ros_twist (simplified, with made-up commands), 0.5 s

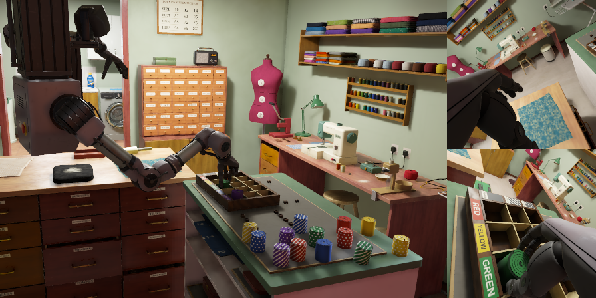R 651 -220 976, 0 -1 -100, 83 56 -1, 48, tips 15 15 124, 23 78 125, 5 77 125, -11 40 63, -27 38 57. L 416 414 1378, 0 0 -100, -100 0 0, 96, tips 15 12 123, 26 -105 124, 5 -106 125, -16 -106 122, -40 -102 103. Base. Camera -345 -1608 1545, 56 79 -24, 82 -57 3

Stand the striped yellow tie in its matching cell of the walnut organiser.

right_twist: {linear: {x: -0.002, y: -0.006, z: 0.038}, angular: {x: 0.00, y: 0.00, z: 0.00}}
right_gripper: {position: 0.059}
right_thumb: {thumb_x: 0.000, thumb_y: -0.003, thumb_z: 0.000}
right_index: {index_x: 0.001, index_y: 0.004, index_z: 0.000}
right_middle: {middle_x: 0.000, middle_y: 0.005, middle_z: 0.000}
right_ring: {ring_x: 0.000, ring_y: 0.000, ring_z: 0.005}
right_little: {little_x: 0.000, little_y: 0.000, little_z: 0.004}
left_twist: {linear: {x: 0.000, y: 0.000, z: 0.000}, angular: {x: 0.00, y: 0.00, z: 0.00}}
left_gripper: {position: 0.096}
left_thumb: {thumb_x: 0.000, thumb_y: 0.000, thumb_z: 0.000}
left_index: {index_x: 0.000, index_y: 0.000, index_z: 0.000}
left_middle: {middle_x: 0.000, middle_y: 0.000, middle_z: 0.000}
left_ring: {ring_x: 0.000, ring_y: 0.000, ring_z: 0.000}
left_little: {little_x: 0.000, little_y: 0.000, little_z: 0.000}
cmd_vel: {linear: {x: 0.000, y: 0.000}, angular: {z: 0.000}}
